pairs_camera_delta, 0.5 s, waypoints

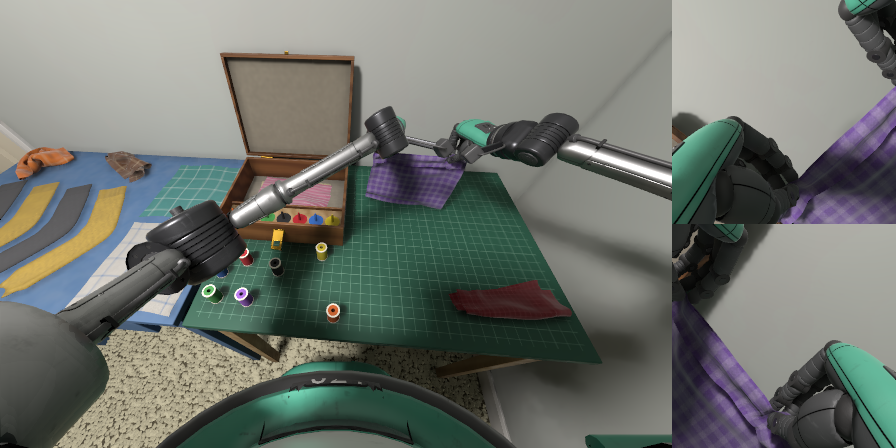R 291 -173 571, 0 27 96, -25 -93 26, 0, tips 15 39 125, 21 52 126, 4 50 125, -12 47 122, -28 49 109. L 135 -187 580, 3 28 96, -30 92 -26, 0, tips 16 -43 123, 21 -57 125, 5 -55 124, -13 -51 122, -28 -53 109. Base. Head 0 48. Camera 549, 0 -61 -79

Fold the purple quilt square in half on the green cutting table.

R: position x=+0 y=+0 z=+0 thumb thumb_x=+1 thumb_y=+10 thumb_z=-3 index index_x=+0 index_y=-7 index_z=-3 middle middle_x=+0 middle_y=-1 middle_z=-1 ring ring_x=+0 ring_y=+0 ring_z=+0 little little_x=+0 little_y=+0 little_z=+0 | L: position x=+0 y=+0 z=+0 thumb thumb_x=+0 thumb_y=-4 thumb_z=-1 index index_x=-1 index_y=+3 index_z=-1 middle middle_x=+0 middle_y=+0 middle_z=+0 ring ring_x=+0 ring_y=+0 ring_z=+0 little little_x=+0 little_y=+0 little_z=+0 | base forward=+0 left=+0 turn_left=+0.0
